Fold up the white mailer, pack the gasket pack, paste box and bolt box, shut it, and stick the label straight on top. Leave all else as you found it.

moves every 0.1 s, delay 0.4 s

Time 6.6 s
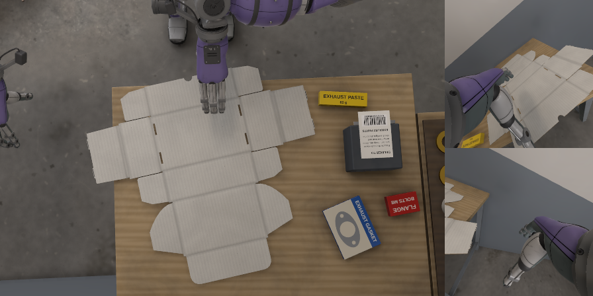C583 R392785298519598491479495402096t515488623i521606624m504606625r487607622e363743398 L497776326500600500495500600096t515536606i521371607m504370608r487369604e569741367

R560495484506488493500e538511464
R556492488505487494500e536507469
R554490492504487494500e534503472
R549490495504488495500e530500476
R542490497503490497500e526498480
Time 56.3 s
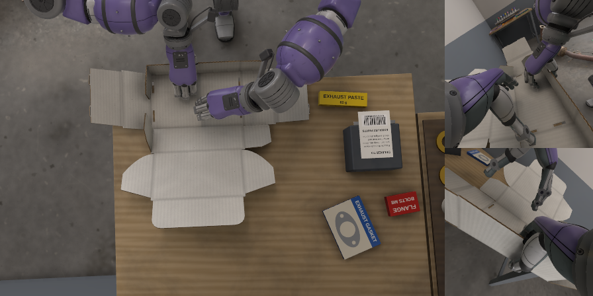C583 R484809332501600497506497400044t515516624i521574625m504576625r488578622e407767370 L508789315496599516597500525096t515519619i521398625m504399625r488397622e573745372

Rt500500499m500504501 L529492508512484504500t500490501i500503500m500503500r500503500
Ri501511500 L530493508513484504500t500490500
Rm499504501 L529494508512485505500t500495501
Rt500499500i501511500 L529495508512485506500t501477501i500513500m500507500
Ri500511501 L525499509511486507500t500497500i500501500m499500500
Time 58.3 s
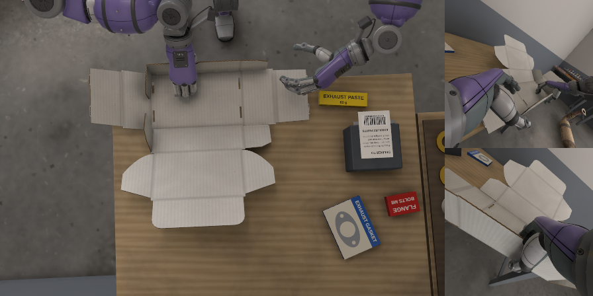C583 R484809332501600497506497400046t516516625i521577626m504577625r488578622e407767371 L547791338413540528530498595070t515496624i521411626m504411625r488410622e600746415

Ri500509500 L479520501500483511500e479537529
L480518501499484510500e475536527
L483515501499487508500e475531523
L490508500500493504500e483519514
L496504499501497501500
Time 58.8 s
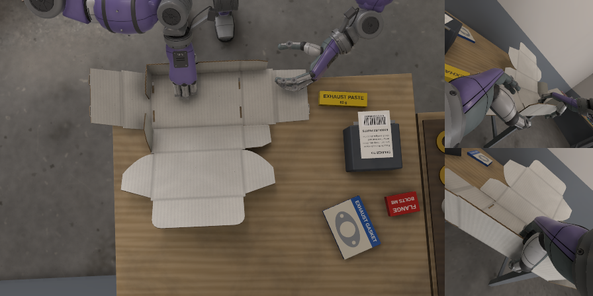C583 R484809332501600497506497400046t515517625i521577626m504577625r488578622e407767370 L540799339402520501501500600070t515496624i521411626m504411625r488410622e593761429

Ri499504500m500505502
Ri499503500
Ri499502500
Rm500506502
Ri500501501
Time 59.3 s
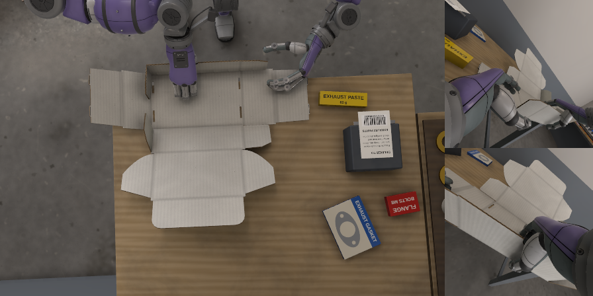C583 R484809332500600497506497400047t515517625i521581625m504577625r488578622e408767370 L535803339402513489489500599070t515496624i521411626m504411625r488410622e586770436

Ri500500501
Ri500499501 L500501498
Rt500500499
Ri500498500m500506502
hold
Ri500497500m500507502
L499501498
Rt500500501i500496500 L490497496e495505500
L482493492499499500500e492509500
Rt500500501i500495500 L486494483e490511492
L496497473e491510481
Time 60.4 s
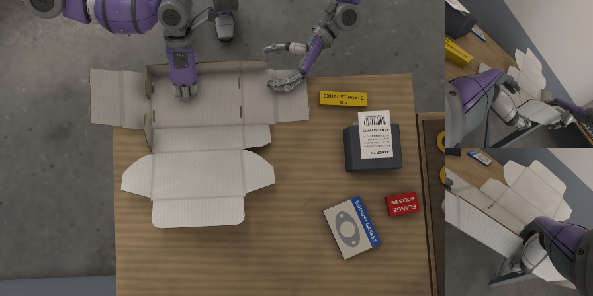C583 R484809332501600497506497400047t515516624i521580626m504577625r488578622e407767370 L535803339402513489489500599070t515496624i521411626m504411625r488410622e586770436

Ri499494499m500508502 L499499468e492508474
L496499469
Ri499493499 L490499471
L483499474
Ri500493500m500509503 L476500481501501499500t501496501
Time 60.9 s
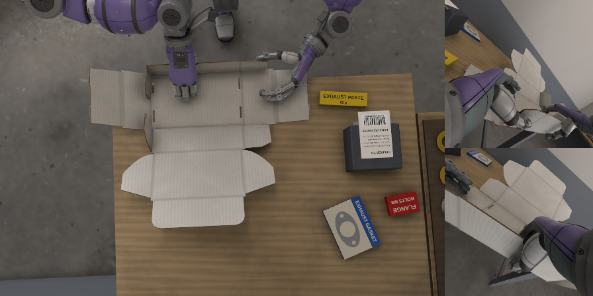C583 R484809332501600497505497400047t515516625i521580626m504576625r488578622e408768370 L530801329402513488488501599071t515496624i521411626m504411625r488410622e581775429

L470500487501504500500
Ri500493500 L468501495500509500500
Rm500510503 L466501502500514500500t501496500
Ri500493500 L469501510500516499500
L473502516500515499500
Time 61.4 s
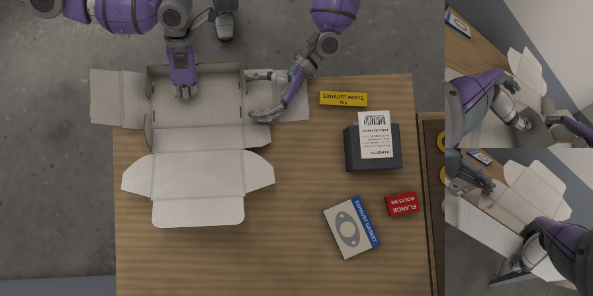C583 R484809332500600497505497400046t515516625i521579625m504576625r488578622e408768370 L520800318401513491491500600072t515497625i521411626m504411625r488410622e577778417

Ri500492500m500511503 L483502513500510500500
Rt501500499 L494501504t500502500
Ri500492499m499511502 L510500492500494500500t500503500e504497502
L523499482500486500500t500504500
Ri500492499m499511502 L532500483500483500500t500504499
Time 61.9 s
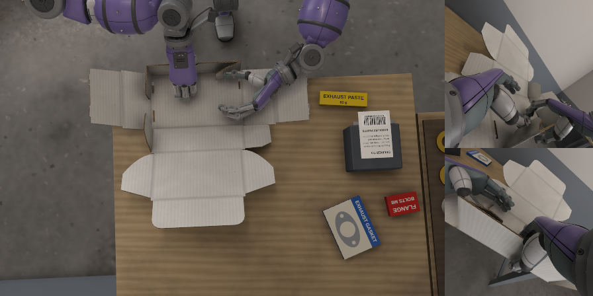C583 R484809332501600497505496400046t515516625i521578626m504576625r488578622e408768370 L506800324402513515515500599067t515492625i521411626m504411625r488410622e573778410

Rt499501500 L535501489501483500500
L538500501501487500500
Rt499501501 L541500509501493500500t500503500i500498499m500498500r500498500
L547500504504499499500t500507501i500492500m500492500r500493500
L550499493509503498500t500509501i500490500m500490500r500491500e522477487
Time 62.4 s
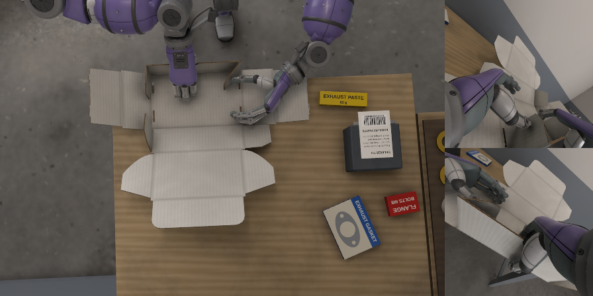C583 R484809332501600497505497400046t516516624i521577625m504577625r488578622e408767370 L517800318401514494494500600071t515496624i521411626m504411625r488410622e576778415

L540495485515505500500i500493500
L523493484518504502500
Ri500493499 L510493484519503502500
L505492484520503503500
L503493483519504503500
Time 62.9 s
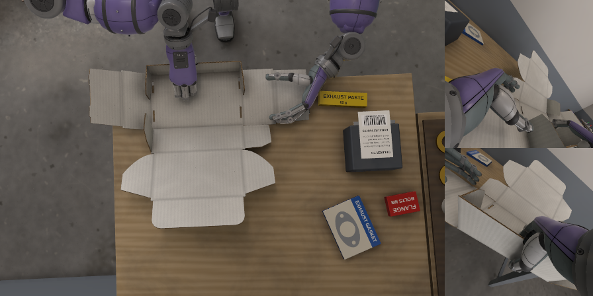C583 R484809332501600497505497400046t515516625i521577625m504578625r488578622e408767370 L540799317401515494492488599089t515505625i521401626m504402625r488401622e585769415

L503493482519504503500
Ri500497500 L502494482519503503500
L502495482520503503500
Rt500499500i500498500 L502496482520503503500
Rt500499499m499509503 L502497482519503503500
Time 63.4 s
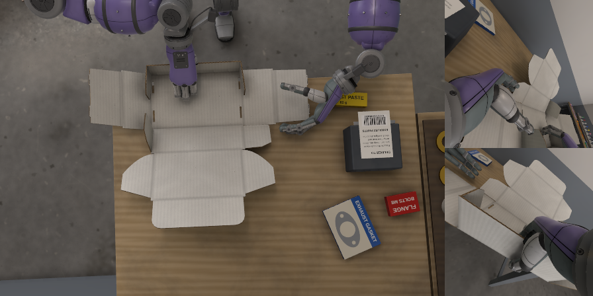C583 R484809332500600497505497400045t515517625i521574625m504578625r488578622e408767370 L544795310401510505500455589090t515506625i521401626m504401625r488401622e587761401

Ri500499500 L500500482516503503500
Rm500508503 L498504482513502502500
Ri500500501 L496507484510502502500
Ri500501500 L483508487507501501500
L465510489
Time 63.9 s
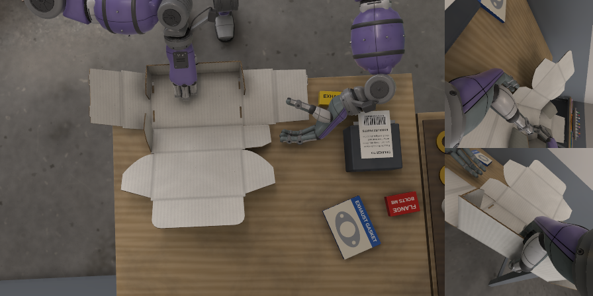C583 R484809332500600497506497400046t515516624i521574625m504578625r488578622e408767370 L545792301401500512508428569090t515506625i521401626m504401625r488401622e578755382

Rt500501501i500502501 L468507498
Ri500502501 L483495508500499499500e529509528
Ri500503501m499507503 L494488517500498497500e540503535
Ri500503500 L493483521500497496500e539497536
Rt500501500i500504500 L488480520500496496500e534492533
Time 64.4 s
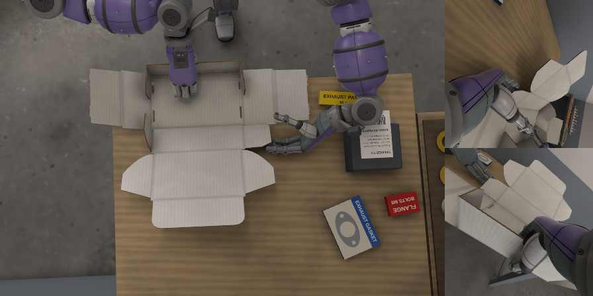C583 R484809332500600497506497400046t515515624i521575625m504579625r488578622e408767370 L534795296401497514511421561090t515506625i521401626m504401625r488401622e568755373

Rm500506502 L479480518501496495500m500501500
L471481514501496494500
Ri500504501 L465486505500496494500
Rm500505503 L463493497500495495500m501502500
L464502490500495495500
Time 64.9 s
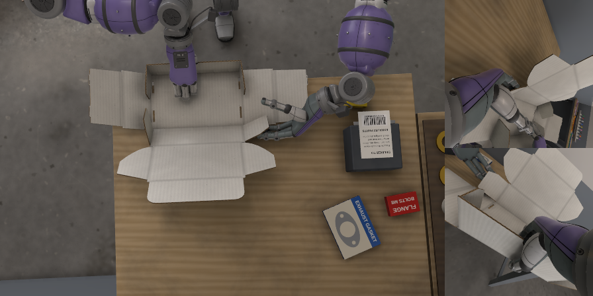C583 R484809332500600497506497400046t515516625i521576625m504579625r488578622e408768370 L528787305400505508501420561091t515506625i521401625m504399625r488400622e586753390

Ri500504500 L466510486501496495500
Rm500504503 L471517483501496494500
Rm500504503 L477522483500495494500i500501500m499500500
Rm500504502 L487517488500496495500
Rt500500499i500499500 L495508495t500502499i500497500m499497500r500497500
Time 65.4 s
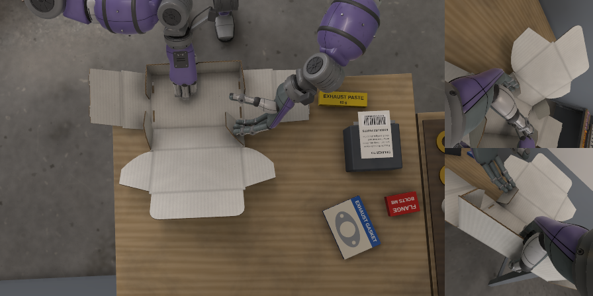C583 R484809332500600497506497400046t515516625i521576626m504579626r488578622e408768370 L510785304401516500487421560090t515506625i521401625m505401625r488400622e585750387

Ri500498500 L505492505500502502500t500507498i500492499m500490500r500491499
Ri500497500 L514479516500504505500t500513495i500487495m500482496r500487496
Ri500497500 L525476520500505507500t500513494i500488494m500485495r500487495
Rt500502500i500498500m500501501r500496500 L533482518500505507500t500509495i500488494m500492495r500486493e520492522
Rt500506500i500496500m500498500r500495500 L537493511500506507500r500494497e513497517
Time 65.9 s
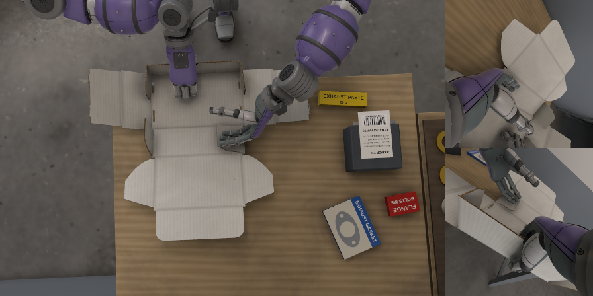C583 R484809332500600497506497400047t515517624i521580625m504578625r488578622e408768370 L504790300402521496481422559096t515508624i521397625m504398625r488398622e581751383

Rt500507500 L537501502500506507500m500500499r500499499e504503509
Rt500507500i500495500m500497500 L527505499500504505500
Rr500499500 L514502498r500502501
Rt500505500i500496500m500498500 L505501498500501501500
Rt500503500i500497500
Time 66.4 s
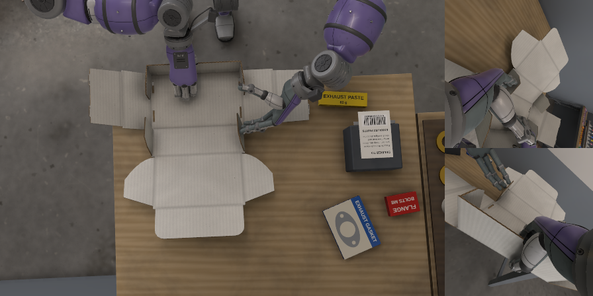C583 R484809332500600497505497400045t515518624i521580625m504577625r488574622e408768370 L521783308401509505496420560096t515521618i521387621m504384620r488382615e589749392

Rt500502500i500498500m500499500 L500501499
Rt500501500
L500501499
Rt500500499i500499500 L502508489506500501500
L503515476514501502500
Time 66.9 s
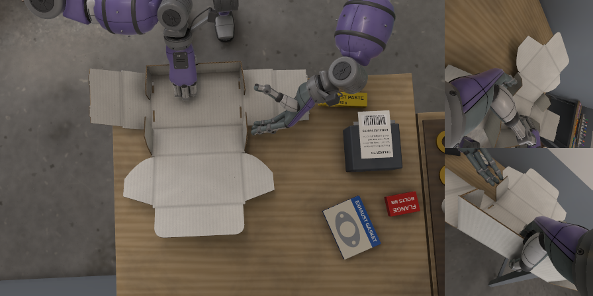C583 R484809332501600497505497400045t515518625i521579625m504577625r488573622e408767370 L525783307400506507499420561096t515521618i521387621m504384620r488384616e589750392

Rt500501500 L503518470517501503500
Rt500504500i500497500 L503517471517501503500
Rt500508499i500495500m500497500 L498516476515501502500
Rt500507499m500498500 L481512481511501501500
Rt500506499i500496500 L470509487505500501500
Rt500505499 L477504499495499500500
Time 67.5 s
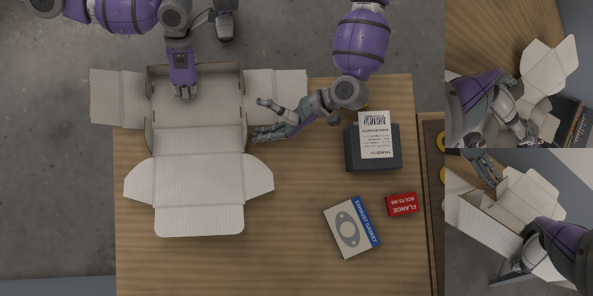C583 R484809332501600497506497400046t515517624i521579625m504577625r488573622e408768370 L526788299400501509503411545096t515521618i521387621m504384620r488384616e576751378

Rt500504500 L490500509487499500500
L496498514483499500500i501496497
Rt500503500i500497500 L495499515482500501500i501496497e525510527
L494499514482500501500i501495496e520509525
Rm500499501 L495500514482500501500i500495495
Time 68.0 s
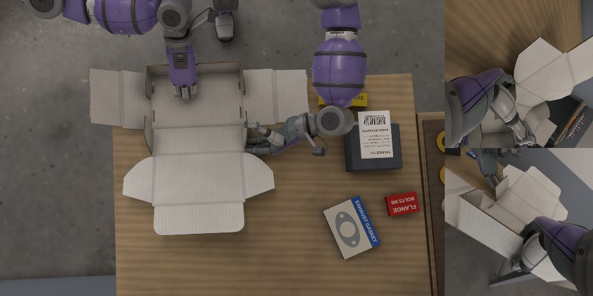C583 R484809332501600497506497400045t515518624i521579625m504577624r488573622e408768370 L517792293401499510505408539096t515521618i521386621m504384620r488384616e569754373

L498499513483500500500i500495494
Rt500502500 L500501514483500499500
L500501513483499499500i500502501
L499501513483500500500
Rt500503500 L499501515482500500500i499506505
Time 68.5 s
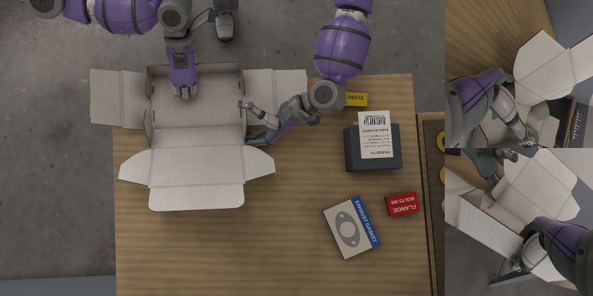C583 R484809332501600497506497400046t515518624i521580625m504577624r488573622e407768370 L514792301401501510506425566096t515521618i521383619m504384620r488384616e579759386

L499501517483500500500
L498501520483500500500i500505503
L498502520483500500500i500504502
Rt500502500i500498501 L497504516483499502500
L497507511485498502500i500503501
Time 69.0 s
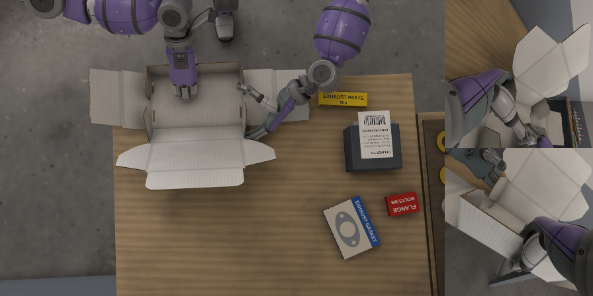C583 R484809332501600497506497400046t515517624i521580625m504577624r488573622e408768370 L514792308401506508504450586096t515521618i521383618m504384620r488384616e582765398

L498509506491499502500e491513511
Rt500501499 L499511502497500501500r500502501
Rt500501500 L499512500i500501500
Ri500499500 L499511500
Rt500501500 L499508500
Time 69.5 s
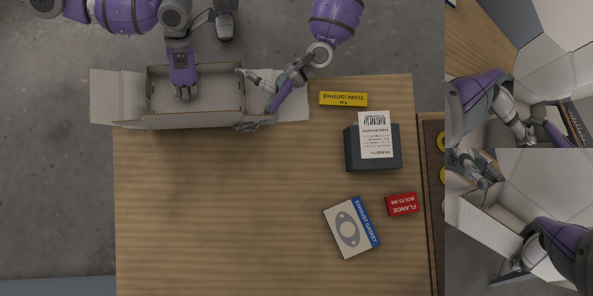C583 R484809332501600497506497400046t515517625i521579625m504577625r488573622e407768370 L513794316400507504502477597096t515521618i521386620m504384620r488383616e580773409

Li499500500r499502501
hold
L500504500t494499500i499500500
Rt500502500i500498500 Lt493499500
Lt492499500r499503501
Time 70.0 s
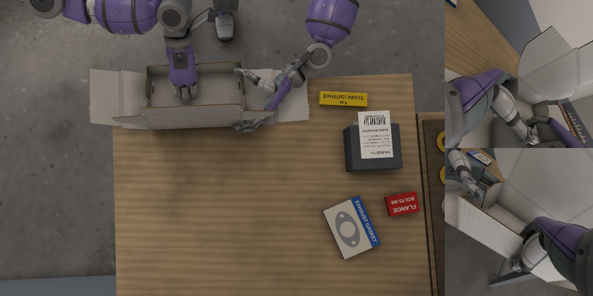C583 R484809332501600497506497400046t515517624i521579625m504577625r488573622e407768370 L513797317400506504502478598096t520522618i522387619m504384620r488383616e578774409

R498508503 Li499500500
R498490503t500501500m500500501r500501500 L499504500t491499500r498503501
R498467502t500499500i500499500m500501500r500504500e500487489 L499505500
R497448498501498500500t500497500i500501500m500502500r500506500e498479484 Lt490499500i500499500
R493444497500496500500t500496500r500506500e495476484 Lt489498499
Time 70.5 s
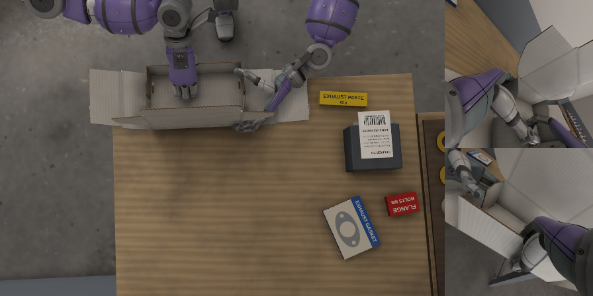C583 R484809332501600497506497400046t515517624i521579625m504577625r488573622e408767370 L513797317400506504502478598096t520522618i521386619m504384620r488384616e578774409

R487448495499494500500m500502500e487476488
R481450493497492500500e479474493 Lt488498499i500501500
R477459493496488500500 Lt487498500i500502501
R476469494495484501500 Lt485498500
R477481496494482501500 Lt493499501r500501500
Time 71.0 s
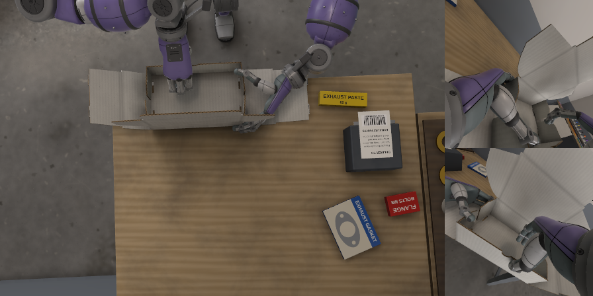C583 R481786331500600498511498401049t515515624i521579625m504579625r488580622e405758364 L513797316400506504502478597096t520522617i521384619m504384620r487384616e578774409

R479492497494482501500 Lt496498502i500504502m500502501
R480498498494482502500 Lt497494503i500506502m500503501
R480498497494482502500 Li500505502
R480498497494482501500 Lt495495502r500499500
R479498497494482501500 Lt494498501
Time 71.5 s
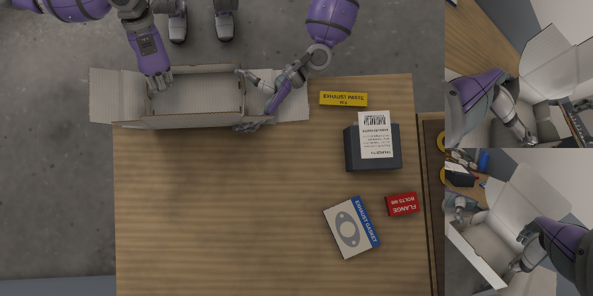C583 R469772328501599488538489408050t515514624i521579625m504580625r488580622e387748369 L513797316400507504502477597096t519522618i521385619m504384620r487384616e578774409

R479498497494482501500 Lt494499500i500502501
R480497497494482502500 Lt494500500i499501501r500501500
R481497496494481502500
R482497496494481502500 Lt494500499
R481498495494482501500 Lm500499500r500499500
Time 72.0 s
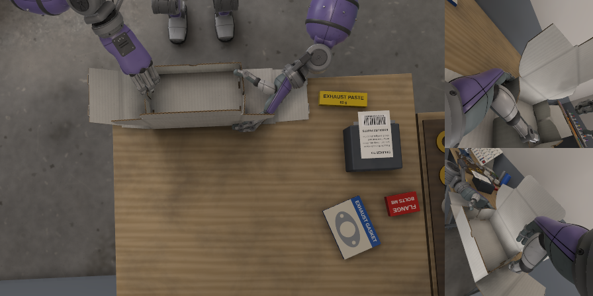C583 R459770326504597478566481427050t515514624i521579625m504580625r488580622e372741382 L513798316400506504502478597096t521520619i522387620m504386621r487383616e578774409

R481497495494482501500 Li500502500
R481497495494481502500 Lt494500500
R482497495494481502500
R479500495493482499500 L500503501r500501500
R475503494493483496500
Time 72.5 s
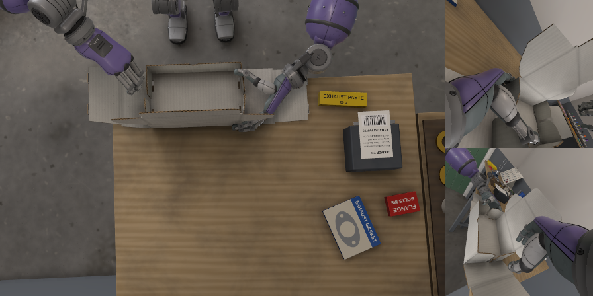C583 R449769323510595469586476455050t515514624i521579625m504580625r488580622e363733392 L513798316400506504502478597096t521521617i521386620m504386621r487383616e578774409

R469509493493487491500 Li499501501
R465514491493491486500
R463518490494495483500 Lr500499500
R464519490494497481500
R465519490495499481500
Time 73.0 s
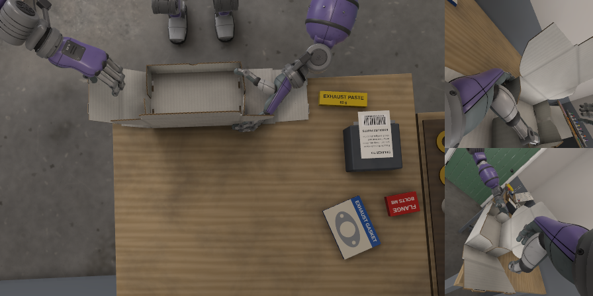C583 R437769320525589463594468486050t515514624i521579625m504580625r488580622e360731399 L513798317400506504502478597096t521522618i522386619m504386621r487384616e578774409

R467519491495499481500e510533501 Lr500501500
R466519491495499481500e516542496
R467521491495499481500e523547490
R478526491495498483500e531548484
R496531493496498485500e536544481 Lt494500500r500499500
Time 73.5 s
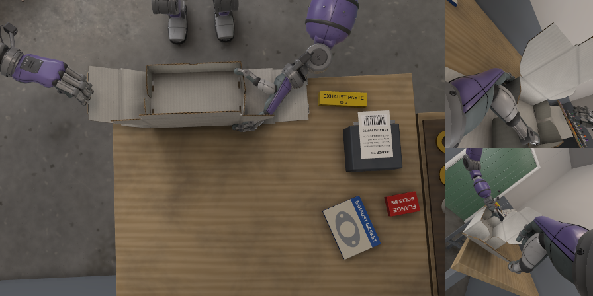C583 R419778315554572457578438495050t515514624i521579625m504580625r488580622e361741403 L513798317400506504502478597096t521522618i522385619m504386621r487383616e578774409

R517533496497499489500e536540487
R532532499498499494500e533535495
R528522501e523524500 Lr500501500
R514510500e513512501
R504502499
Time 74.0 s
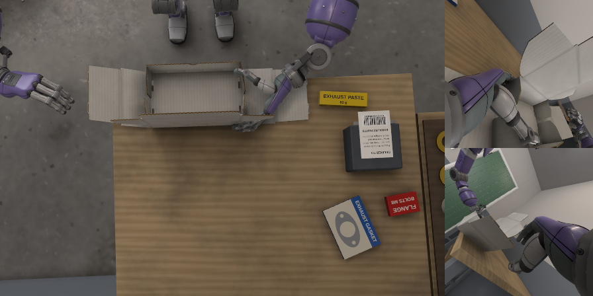C583 R413791311573549453557418502050t515514624i521579625m504580625r488580622e376765397 L513798316400507504502478597096t521522617i522386619m504386621r487383616e578774409

Lr500499500
hold
Rm501499500
R503501501
R513498502500499500500e505507505 L499503500
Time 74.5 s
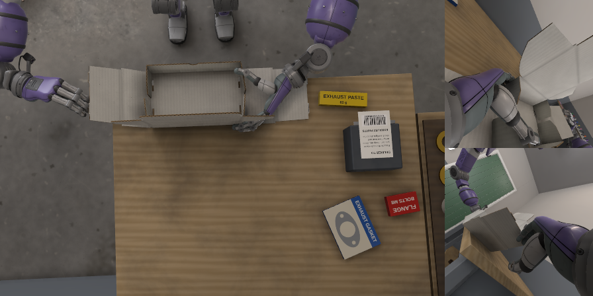C583 R420797311574548453555417503051t515514624i521579625m503580625r488580622e383771397 L513798317400506504502477597096t521522617i521386619m504386621r487383616e578774409

R524496503500500499500e508512510 L499504500
R529493503500500498500
R530493503500500497500
R530493503
R530493503500500498500
R529493504500500497500
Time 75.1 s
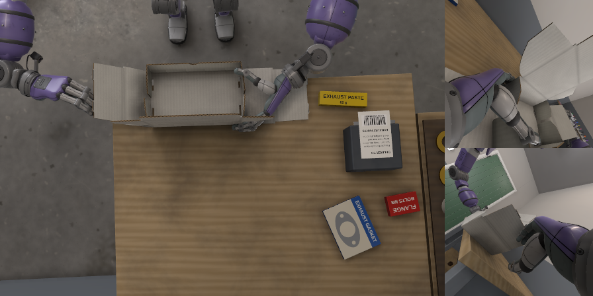C583 R428795312575547453554416503050t515514624i521579625m504579625r488580622e386775400 L513798316400506504502477597096t522523617i521386619m504386621r487383616e578774409

R528493504t500498500i500503500m499503500r500502500
R526496503t500497500i500504500m500504500r500503500
R522500501500500502500i500505500e501502501
R519502501500500503500r500502500
R518501501500500504500t500498500i501504500m500501500r500502500
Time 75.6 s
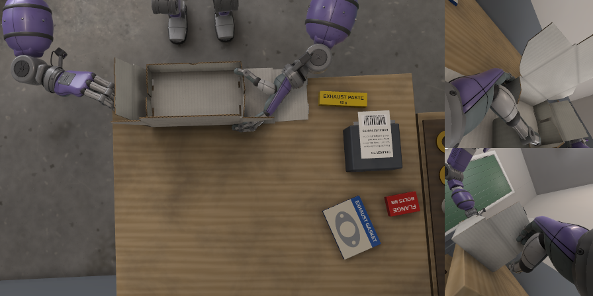C583 R443791314577544453551414503051t515514624i521579625m504580625r488580622e390779404 L513798316400506504502477597096t522523617i521386619m504386621r487383616e578774409

R521502501500500508500t500496500i501505500m500503500r500504500
R524504501500500512500i501506500r500503500
R518504501499499510500
R510503500i501505501
R503502500500500502500
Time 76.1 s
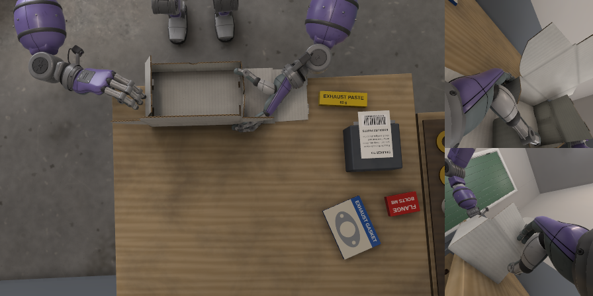C583 R454792315573549453557418502059t515510624i520583625m504584625r488585622e390780405 L513798316400506504502477597096t522523617i521386619m504386621r487383616e578774409

Ri501500501
Ri501498500
Ri501497500
R501501500500500501500t500497500i502499500m500504500r500504500 Lt493498501m500501500r500501500
R506503501500500506500 Lt493494503i500504502m500502501r500502501
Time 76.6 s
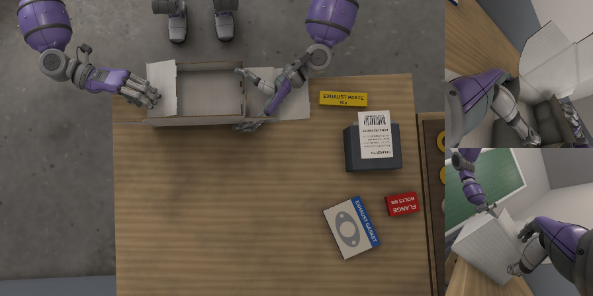C583 R458793315569555453564423503066t515507624i521591626m504586625r488586622e389779404 L513798317400506504502477597096t522523617i521386619m504386621r487383616e578774409

R513506502500500512500m500503500r500503500 Lt493489504i500507503m500503501
R517507502499500515500i501499500 Lt493485505i500509503m500504501r500502501
R516507501499500514500t500502500i500501500m500498500r500498500e489487490 Lt493487504
R511508501499500514500t500504500i500499500m500499500r500495500 Lr500502501
R506508500500500515500t500508500i499496500m500498500
R503508500500500515500
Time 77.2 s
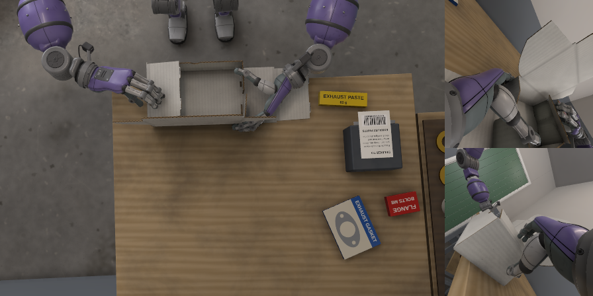C583 R462795316563562453572430503070t515505624i522591626m504589625r488590622e387777402 L513798317400506504502477597096t523520619i521388620m504388621r487385617e578774409

R502508500499500515500t501507500i500494500m500497500r500497500 Lt492496501i500502501
R501508500499500513500t501506500i501494500m500496500r500497500 Lt492499501i500501501m500500501
R500508499500500511500i501494500r500496500 Lt492501500i500500501
R500508499500500510500t501505500i501494500m500496500r500496500 Lt492502499
R499508500500500509500t501505500i500494500m500496500r500496500 Lt492502499i500501500m500499500r500499500
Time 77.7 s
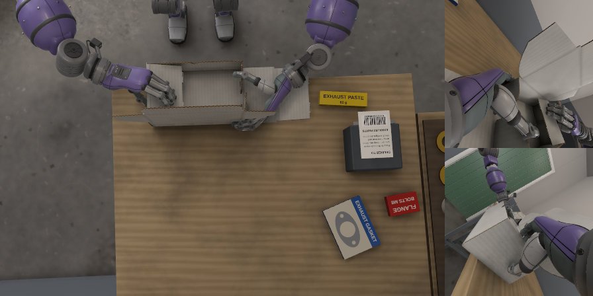C583 R465799316545575452587451504063t514510624i520589625m504587625r488585622e381769396 L513798317400506504502477597096t523513621i521392622m504390622r487387618e578774409

R498507500500500508500t501505500r500497500 Li500501500
R498506499500500506500t501505499i500495500m500497500r500497500 Lt492502499
R498505499500500504500t500505499i500494500m500496500r500496500 Lr500501500
R498505499500500504500t500506499i500494500m500496500 Li500500501
R497504500500500504500t500507499i500493500m500496500r500497500
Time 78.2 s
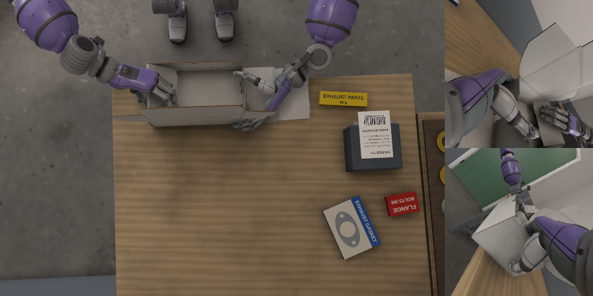C583 R464803316530582451595468504051t515516624i521583625m504582625r488579622e380765392 L513798316400506504502477597096t523516620i521391622m504389623r487386618e578774409

R497504500500500504500t501508499i500493499m500496499r500497500 Lt492501500r500499500
R497502500498500505500t501509499i500493499m500496499r500497500
R498499500497500505500t501508499i500493500m500495500r500496500
R498498500497501506500t501509499i500492500m500495500 Lm500499500r500501500
R498497500497501505500t500510498i500492499m500495500r500497500e497495498 Li500502500
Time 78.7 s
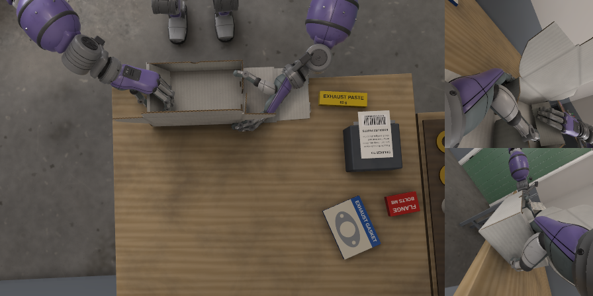C583 R463805316523584451597476504038t515524623i520577625m504576625r488575622e380765391 L513798316400506504502477597096t523518619i521387621m504389622r487387618e578774409

R498498500497500503500t500511497i500491498m500495499r500496500
R499499500498500502500t500512496i500491498m500495499r500495500 Lt493499500r500499500
Rt501511497i500492499m500495499
Rt501511497i500493499r500497500
Rt501512497m500497500 Lr500501500
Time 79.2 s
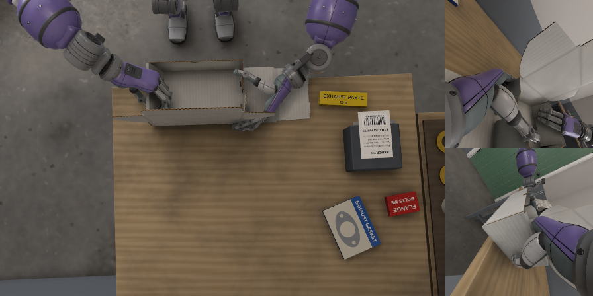C583 R461805316515583447599485504022t516532623i521569625m504569624r488570622e379763391 L513798316400506504502477597096t522520619i522389621m504388623r487387618e578774409

Rt501515495i500493498m500496499r500498500
Rt502516494i500493498m500495499r500497500
Rt502517494i500493498m500495499r500496500
R502499500t502518493i500494498
Rt502519493i500494499m500496500r500497500
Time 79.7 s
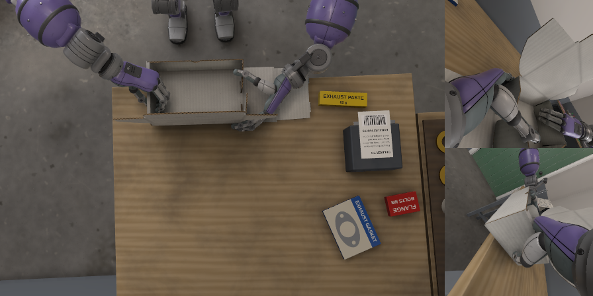C583 R461805316513583446599487504011t515536622i521562624m504564624r488565622e379763391 L513798316400506504502477597096t522520619i522388621m504388623r487386618e578774409

Rt502520492i500493498m500496499r500495498
R502499501499500501500t502521491i499492498m500494499
R502499501498500502500t503524490i499490497m500493498r500495498
R502499501497500502500t503524489
R501500500497500502500t503526488i500489496m500492497
